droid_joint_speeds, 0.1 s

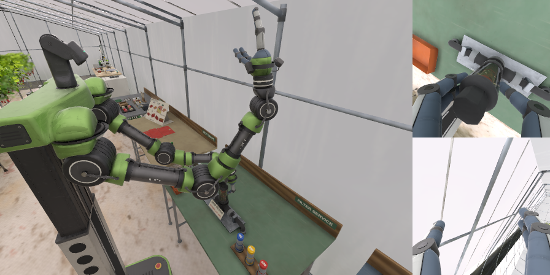R joints 9 59 90 -8 36 -77, 619 -205 1044, -3 71 70, 9 70 -71, 126, tips 0 -75 146, 12 74 147, -12 74 147. L joints -21 41 47 14 -72 139, 660 2 184, -17 27 -95, 48 -82 -32, 53, tips 0 38 145, 12 -31 146, -12 -34 147. Torso joints 822. Base. Camera 249 -788 1051, 31 82 -49, 93 -37 -3

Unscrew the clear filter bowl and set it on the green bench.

[0.03, -0.05, -0.06, -0.04, -0.23, -0.12, 0.00, 0.000, 0.000, 0.000, 0.000, 0.000, 0.000, 0.000, 0.000, 0.000, 0.00, 0.05, -0.10, -0.25, 0.11, 0.71, 0.70, 0.000, 0.000, 0.000, 0.000, 0.000, 0.000, 0.000, 0.000, 0.000, 0.000, 0.000, 0.000, 0.00]
